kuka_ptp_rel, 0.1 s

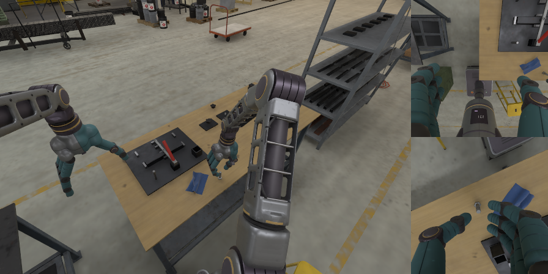R joints 39 34 -1 103 -18 34 -94, 533 -588 1017, 3 8 -100, 39 92 9, 43, tips 0 -37 232, 37 34 234, 0 34 234, -37 34 234. L joints -29 36 -10 85 -14 67 117, 696 -4 1336, 0 0 -100, 0 -100 0, 202, tips 0 120 232, 37 -117 234, 0 -117 234, -37 -117 234. Torso joints 285. Camera 41 -56 1991, 55 -45 -70, -63 -77 0

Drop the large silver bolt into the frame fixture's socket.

R: PTP_REL {A1 0.12, A2 0.79, A3 -0.08, A4 -0.18, A5 -0.13, A6 -0.62, A7 0.05}
R: GRIP(34.6)
R: SET_thumb({thumb_x 0.0, thumb_y 2.2, thumb_z -0.1})
R: SET_index({index_x 0.0, index_y -2.2, index_z -0.1})
R: SET_middle({middle_x 0.0, middle_y -2.5, middle_z 0.0})
R: SET_ring({ring_x 0.0, ring_y -2.2, ring_z -0.1})
L: PTP_REL {A1 0.00, A2 0.06, A3 0.00, A4 -0.07, A5 0.01, A6 0.03, A7 0.00}
